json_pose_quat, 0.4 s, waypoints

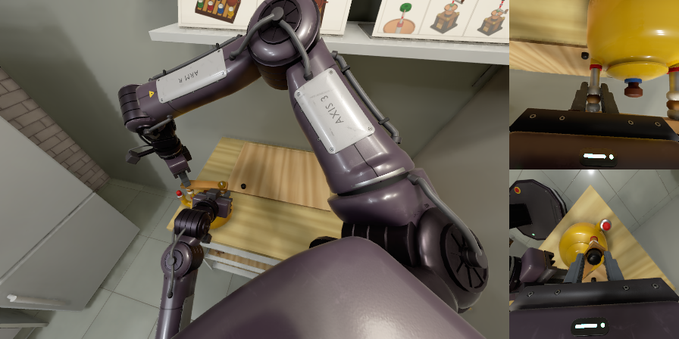R 543 -58 206, 0 0 -100, 100 2 0, 33. L 464 -153 135, 55 -62 -57, 75 67 0, 21. Base. Head -35 48. Camera 119 -46 648, 55 -38 -74, -57 -82 0
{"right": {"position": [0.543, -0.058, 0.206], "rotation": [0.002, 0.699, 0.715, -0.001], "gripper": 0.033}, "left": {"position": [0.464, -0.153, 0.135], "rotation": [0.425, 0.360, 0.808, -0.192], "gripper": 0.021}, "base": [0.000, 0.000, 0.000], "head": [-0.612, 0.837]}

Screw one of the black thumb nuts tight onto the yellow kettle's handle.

{"right": {"rotation": [0.001, 0.350, 0.937, 0.000]}, "left": {"position": [0.464, -0.154, 0.135], "rotation": [0.424, 0.360, 0.808, -0.191], "gripper": 0.000}, "head": [-0.610, 0.837]}
